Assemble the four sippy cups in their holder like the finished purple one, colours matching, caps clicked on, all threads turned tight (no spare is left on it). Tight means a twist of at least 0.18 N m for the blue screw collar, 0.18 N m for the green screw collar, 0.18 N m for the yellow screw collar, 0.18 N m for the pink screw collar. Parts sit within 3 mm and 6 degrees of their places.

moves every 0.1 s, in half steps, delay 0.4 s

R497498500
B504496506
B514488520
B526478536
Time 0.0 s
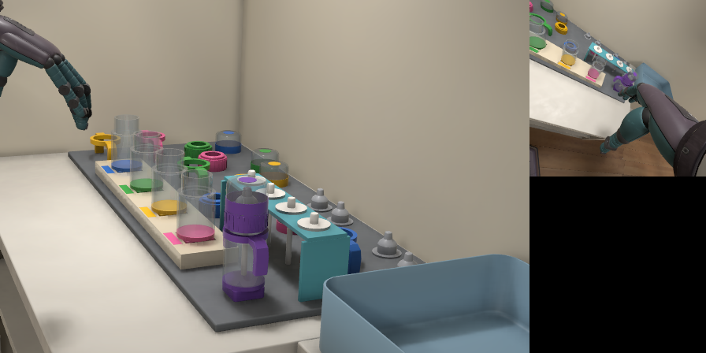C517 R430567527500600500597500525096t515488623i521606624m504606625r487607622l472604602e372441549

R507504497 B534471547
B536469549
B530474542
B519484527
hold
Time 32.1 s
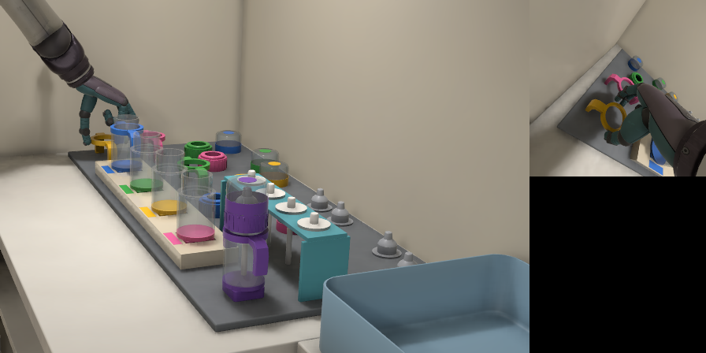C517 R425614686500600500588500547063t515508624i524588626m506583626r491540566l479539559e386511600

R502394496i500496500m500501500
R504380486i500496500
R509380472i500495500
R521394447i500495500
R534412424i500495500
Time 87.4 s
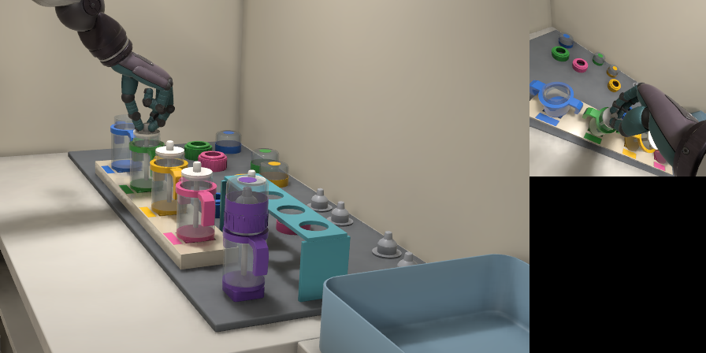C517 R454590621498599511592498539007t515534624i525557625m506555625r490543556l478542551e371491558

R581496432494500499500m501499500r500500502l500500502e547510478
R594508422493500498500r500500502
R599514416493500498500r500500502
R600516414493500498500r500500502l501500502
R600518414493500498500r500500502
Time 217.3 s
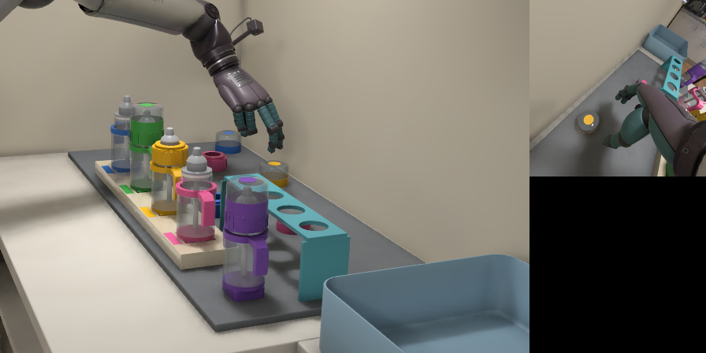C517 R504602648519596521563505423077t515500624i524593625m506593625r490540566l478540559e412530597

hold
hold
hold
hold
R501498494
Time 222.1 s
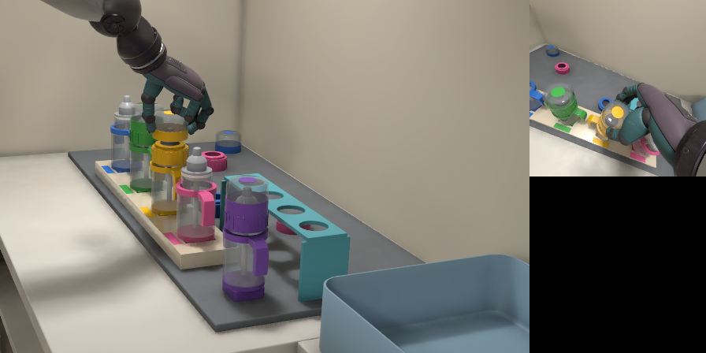C517 R467583593486594531592500540047t515515624i524578625m506578625r490543556l478542551e380496527

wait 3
R497502500495500497500
R496506501489500496500
R497512503
R497520503
R497526500
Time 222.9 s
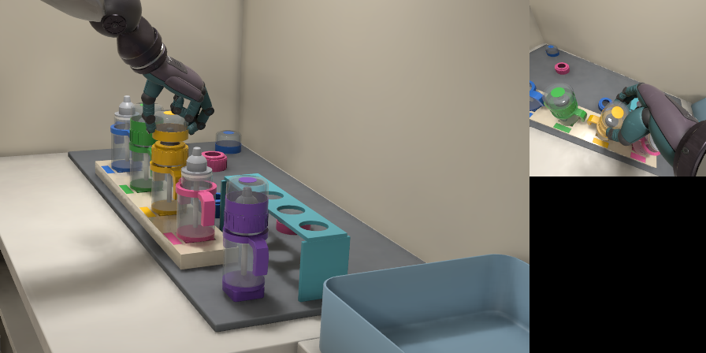C517 R467583593486594531592500539048t515515624i524578625m506578625r490543556l478542551e380496527

R497530497
R497528497
R497534500
R497532500498500501500
hold
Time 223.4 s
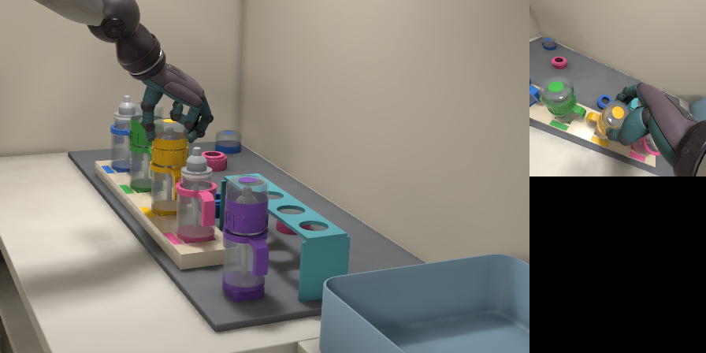C517 R467587593488596527592500539048t515515624i524577625m506577625r490543556l478542551e381496530

hold
R496514501
R496504501
R496498501
R496492501
hold
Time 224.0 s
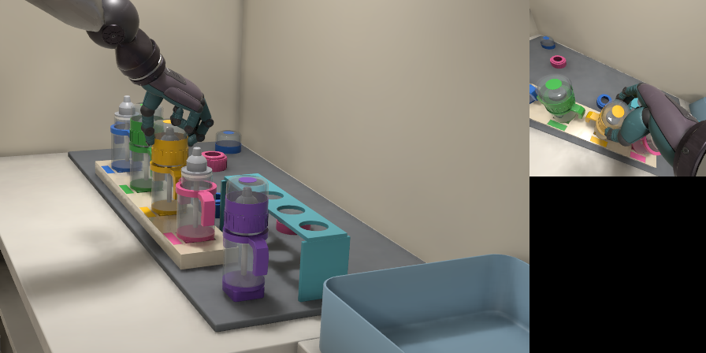C517 R467588593489596527592500539047t517514624i524577625m506576624r490543556l478542551e382497529

hold
hold
R497494500500498500500t501516498i499492499m500493499
Rt501500500i500499500m500499500
Rt500498500i500502500m500502500
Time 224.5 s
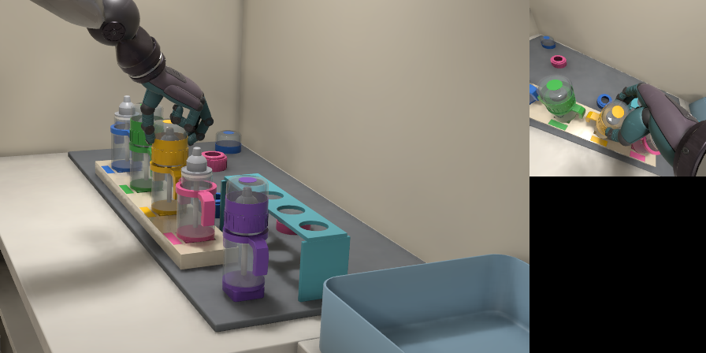C517 R467588593488596526592501539048t516514624i524577625m505576624r490543556l478542551e381496530

R497492500502498499500t500496500i500504500m500504500
R497476500500496497500t500490500i500510500m500510500r500499502l500499501
R500460500499492496500t500484500i500516500m501519500r500496503l501497503
R501448502498480494500t500489500i500512500m501514500r500499505l501498505
R505444506498468491500i500506500m501507500r500499503l500499503
R510446512498460488500r500501505l500500502
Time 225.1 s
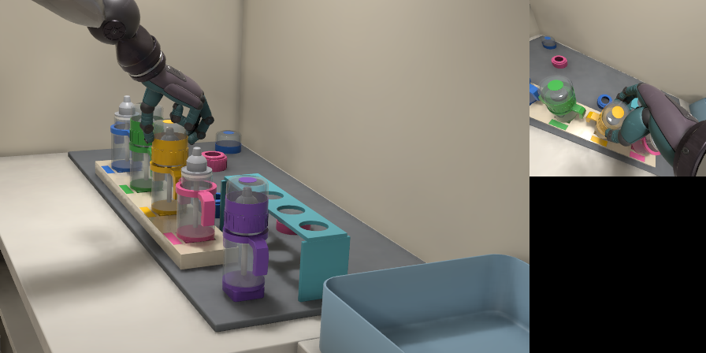C517 R467587593488596527592501540053t515512624i524580625m505579625r490543556l478542551e381496529

R518452519499456486500t500501500r500499505l500500502
R525462528499456486500
R530472535497456487500r500500502
R533482538496456488500r500500501l501500502
R534492539497456490500r500500501
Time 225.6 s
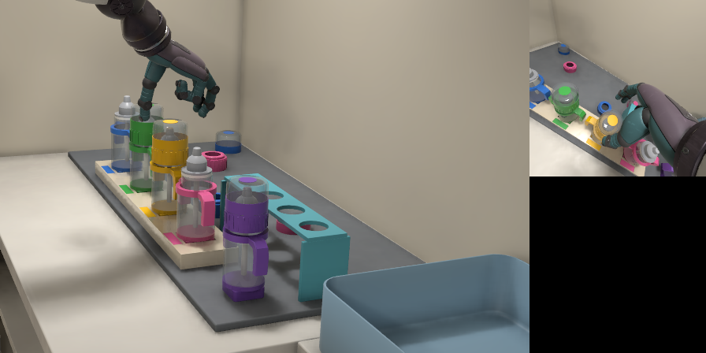C517 R468577594489597523583496555081t515499624i524594626m506595625r490541561l478539555e380497526

R534504539498458488500
R533516538498458488500l500500501
R528528532497456490500l500500501
R524538527495456491500
R518546522495456491500
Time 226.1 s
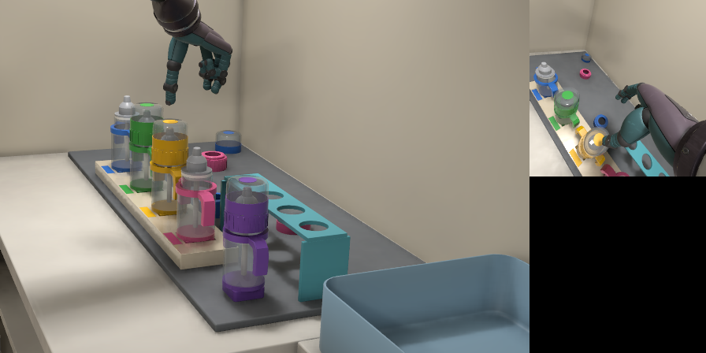C517 R475571601491598517558491581080t515499624i524594626m506595625r490540566l479539558e394505521

R512550518495456491500
R507552512495456491500
R506552511495456491500
R503554507497456493500
R503554507495456494500
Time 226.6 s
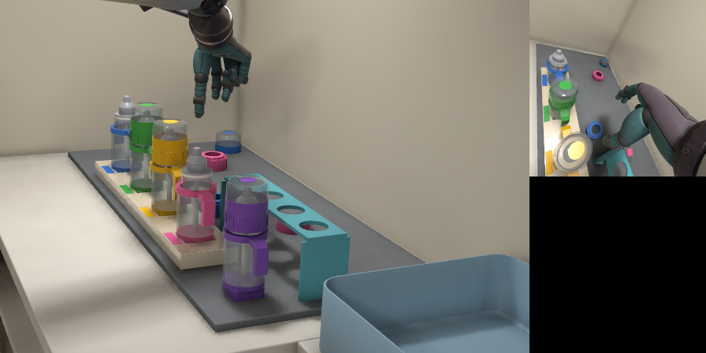C517 R482577608494599512527490596080t515499624i524594626m506595625r490540566l479539559e411518522

R502554506495456494500
R501554504492456493500
R500556503493456495500
R500556503493458495500e535552534
R498560501495462497500e531552529
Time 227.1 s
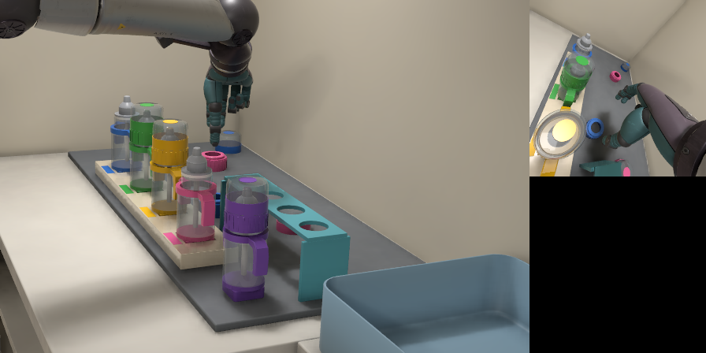C517 R484590611497600507492493599080t515499624i524594626m506595625r490540566l479539559e422530526

R498562501495470497500
R497558500496482498500
R497550500
R499530498500498500500
hold
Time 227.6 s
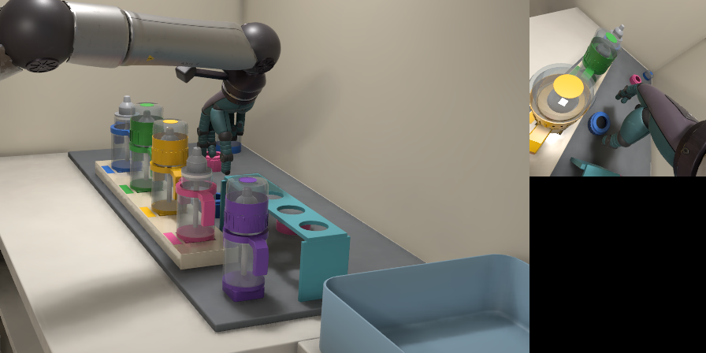C517 R485603611499600502459498591080t515499624i524594626m506595625r490540566l479539559e431541533

hold
hold
R498518501t500506500i500496500m500495500
R498536501
R498546501t500506500i500496500m500495500
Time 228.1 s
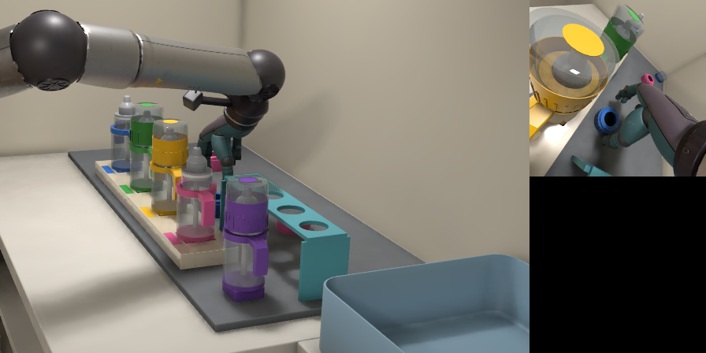C517 R485613611500600500452500588080t515499624i524594626m506595625r490540566l479539559e433547535

R497540500t500505500i500496500m500495500
R497524500t500505500i500496500m500495500
Rt500505500i500496500m500495500
Rt500505500i500496500m500495500
Rt500505500i500496500m500495500
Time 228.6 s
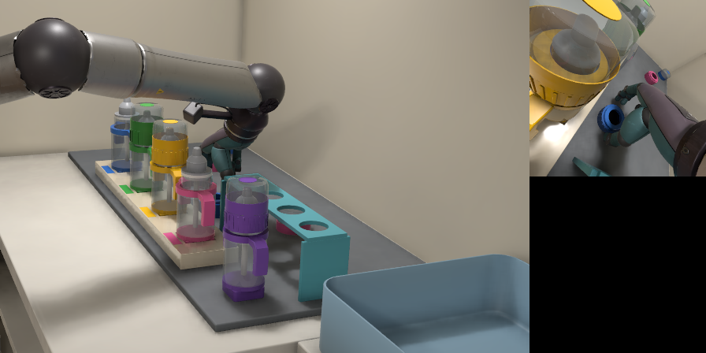C517 R485619611500600500452500588070t515505624i524590626m506589625r490540566l479539559e434549535

Ri500496500m500495500
R497494500t500504500i500496500m500495500
R497476500t499499500i500495500m501500500
R497452500500498500500i500495500
R497420500500490500500i500500499m500499500
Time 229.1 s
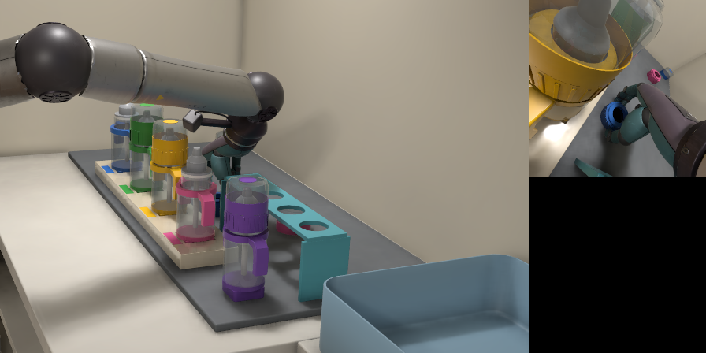C517 R485621611500600500452500588056t515512624i524584626m506582625r490540566l479539559e434550535

R497398503500482500500t501509500i500499500m500496500r500500499
R492384506500470500500t502516499i500496500m500493499r500500497l500500498
R484382513500462500500t502520497i499492499m500491498l501500497e499480550
R473382521500458500500t501517498i499491499r500500497
R464386529500458500500t501517498i499490499m499489498r500500497l501501497
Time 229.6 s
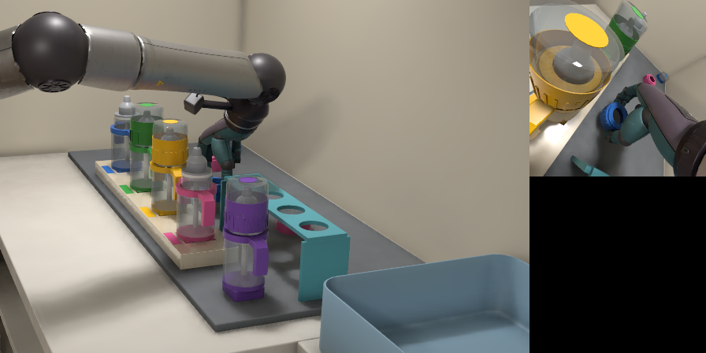C517 R484612611500600500449500586056t515510624i524580625m506581625r490540566l479539559e433547535

R450396540500458500500r500500497
R439410549500458500500t501518497m500490498r500500497l500500498
R428426560498456501500r500500497l500500498
R419440568498456501500
R414456574498458501500r500501497l500501498
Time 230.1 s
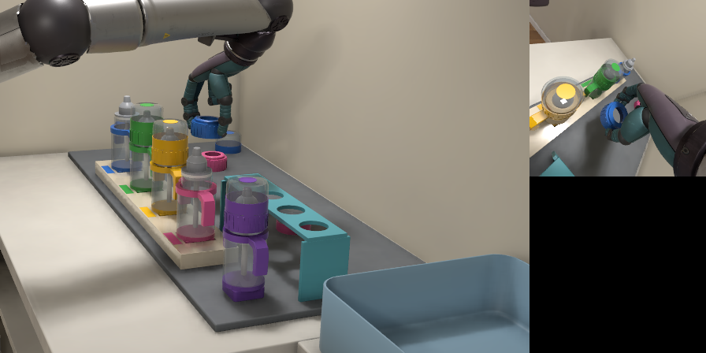C517 R480585616500600500426500567052t516513625i524580625m506580625r490540562l479540556e432541546

R409468575500458500500
R408482577500458500500
R408494577500456500500r499501499l500501499
R411514574500458500500e492512563
R419536568500458500500
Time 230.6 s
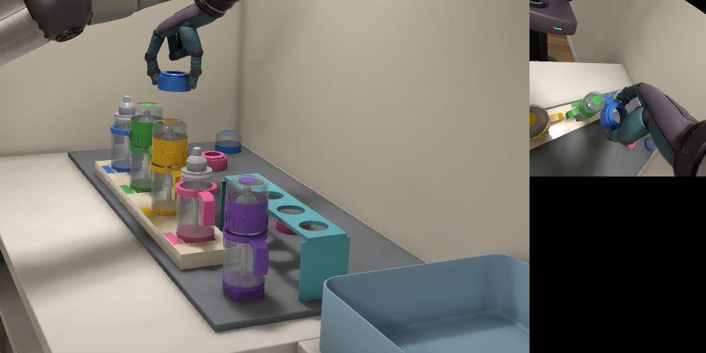C517 R463571631500600500408500539052t516513624i524580625m506580625r490541558l479540553e429535560

R439560549500462500500r500502499
R463572530501466502500
R482568512501478502500
R493554501
R497530497
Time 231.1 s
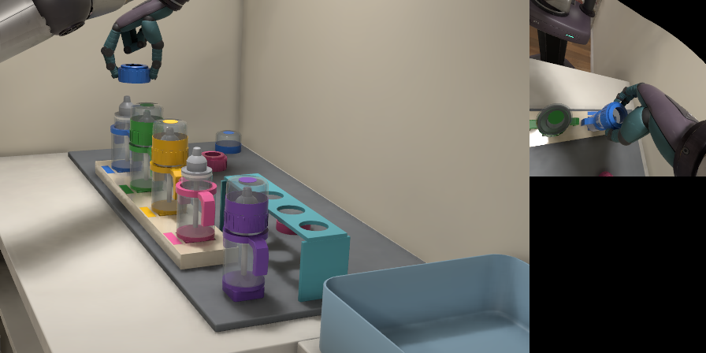C517 R443574648500600500400500506052t516513624i524580625m506580625r490542557l478541552e427535574

hold
R499502498
hold
hold
R502502496504500499500
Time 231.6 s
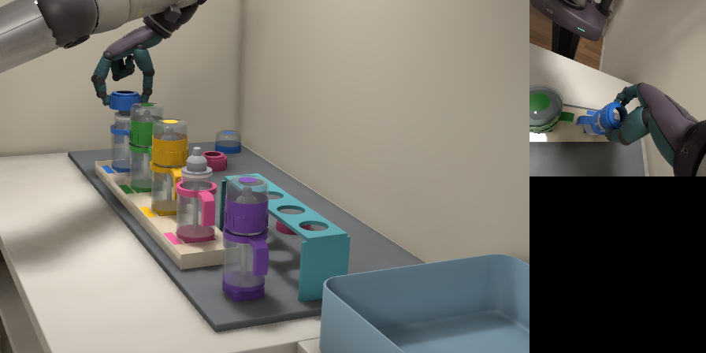C517 R440586650500600500400500493052t516513624i524580625m506580625r490543556l478541551e428540578

R505506493510500500500
R505518493
R502528496
R499530498
R499524498500502500500
R499512496500514500500
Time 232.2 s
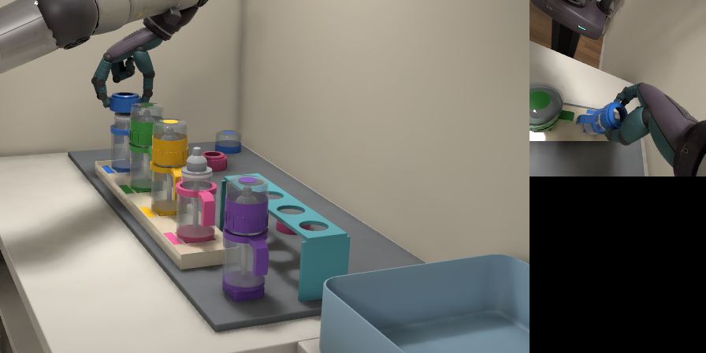C517 R440587650500600502400500493052t516513624i524580625m506580625r490543556l478541551e428540576

R499504498500526500500
R499502498500534500500
R499502498497538500500
R499502498494540499500
R500502500493542501500e503492472
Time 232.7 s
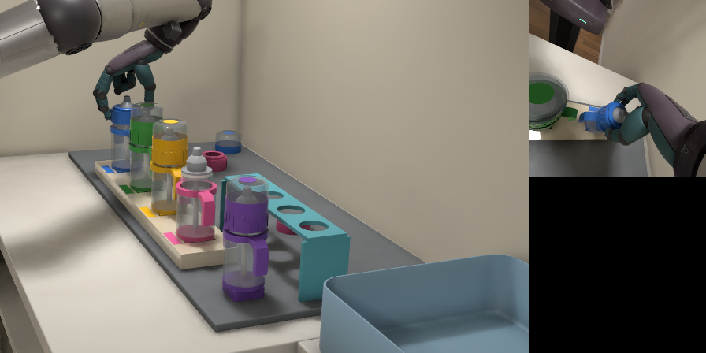C517 R441592650500600504400500496051t516513624i524580625m506579625r490543556l478541551e430541574

R500502500496552501500
R499502498498568501500
R499502498500590500500
R499502498500610500500
R499502498500622500500
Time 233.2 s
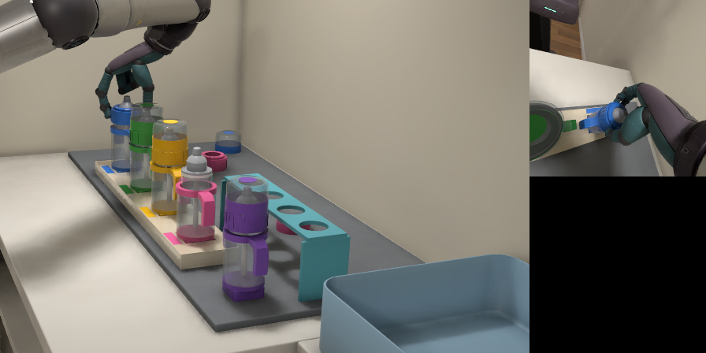C517 R441592650501600501403500524051t515513624i524579625m506579625r490543556l478541551e430538568

R499502498502626499500
R499502498502626499500
R497504497502624499500
R497504497502616499500
R497504497502608499500
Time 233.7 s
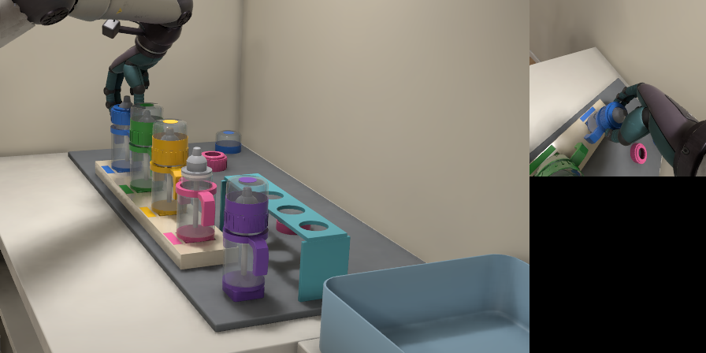C517 R441592650500600499442501581051t516513624i524579625m506579625r490543556l478541551e425526551

R499504498500598500500
R497502497500588500500e382450587
R497502497502582499500e404470575
R497502497502578499500
R497502497500582500500
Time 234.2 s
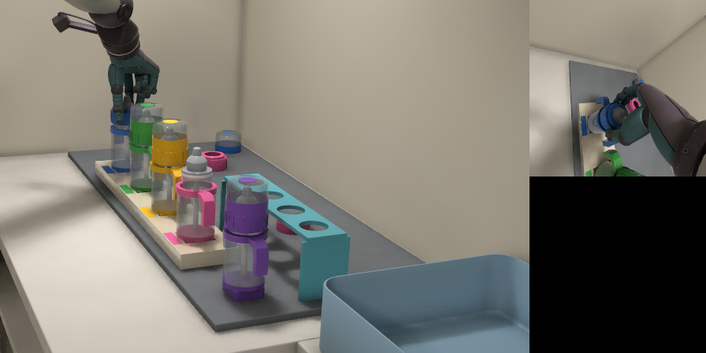C517 R441593650500600499529501596051t515513624i524579625m506579625r490543556l478541551e398501554

R499502498500586500500
R499502498499594498500
R499502498499608498500
R499502498499618498500
R499502498499624498500
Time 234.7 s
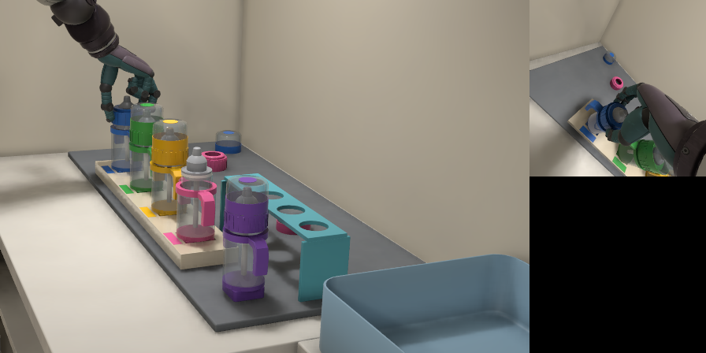C517 R441593650499600500581500558051t515513624i524579625m506579625r490543556l478541551e377494571

R499500498499626498500
R499500498499628498500
R497502500500628500500t504519498i498492499
R497502500500626500500
R497502500500620500500
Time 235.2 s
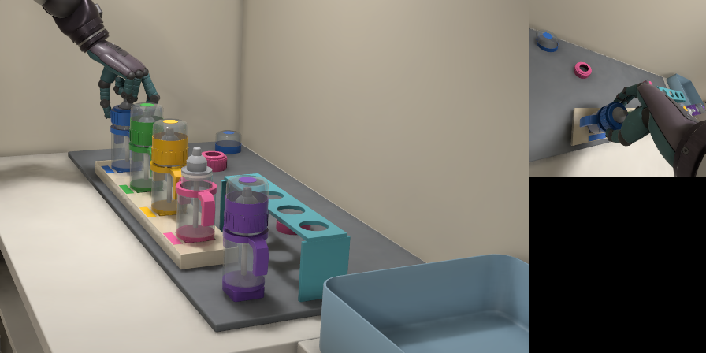C517 R441593650500600500598500480051t515513624i524579625m506579625r490543556l478541551e371498588

R497502500500604500500
R497502500500578500500
R499500498500544500500
hold
hold
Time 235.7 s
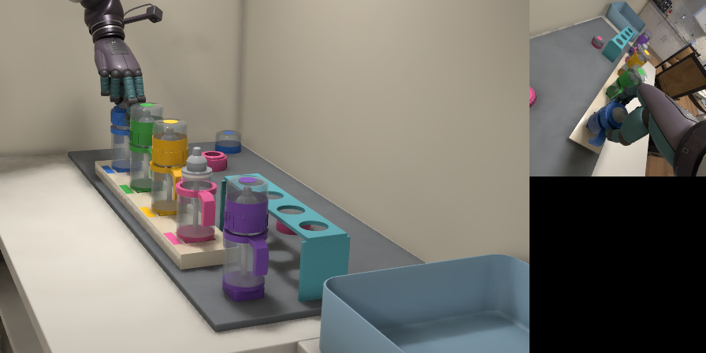C517 R441593650500600500538500407051t515513624i523579625m506579625r490543556l478541551e378512607

hold
Rt501511499i499494499m500495499
Rt500502500i500499500m500499500
R499502498500498500500t500498500i500502500m500502500
R499500498500494500500t500496500i500504500m500503500
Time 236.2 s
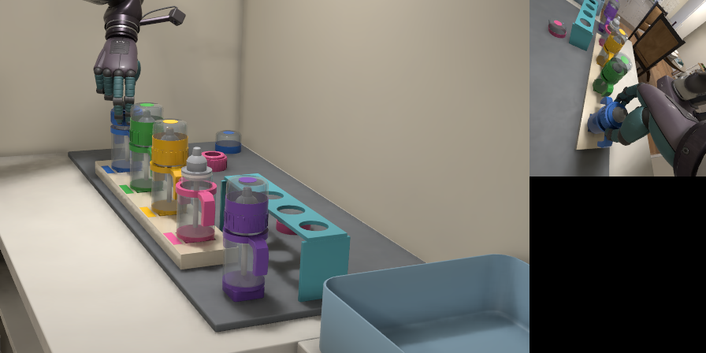C517 R441593650501600500504500400051t516513624i523580625m506580625r490543556l478541551e383519612

R499500498500474500500t500492500i500508500m500508500r500499501l500499501
R499498498500446500500t500492500i500508500m500508500r500500503l500499504
R497498497500416500500t499495500i500504500r500499504l500499503
R497496497500392500500m500502500r500497505l501498504
R499496496500380500500r500498506l501499505
R499496498500376500500t500501500
R499498498500376500500r500501503
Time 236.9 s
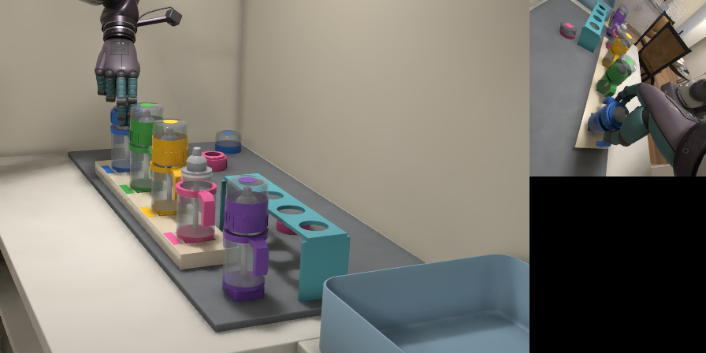C517 R441593650500600500519500402067t516506625i523588625m506587625r490542557l478541552e380517611

R499498498500374500500m501499500r500500502
R497498497502374499500
R497498497502376499500
R497498497502388499500
R500498497502400499500
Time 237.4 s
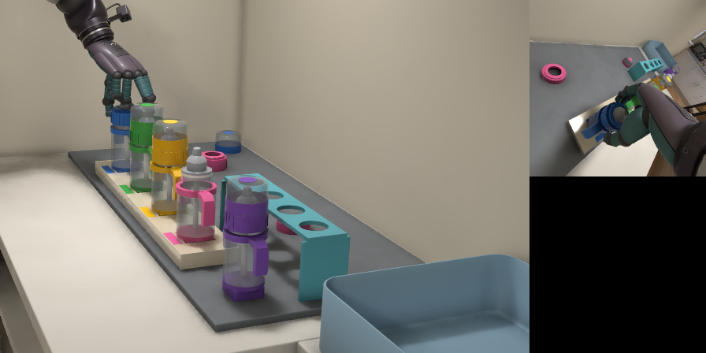C517 R441593650499600500588500453069t515505624i523589625m506589625r490541564l479539559e371501595

R500498497502410499500
R502496496503418500500
R502498496501424502500e582512424
R503498497501426502500
R503498497501420502500
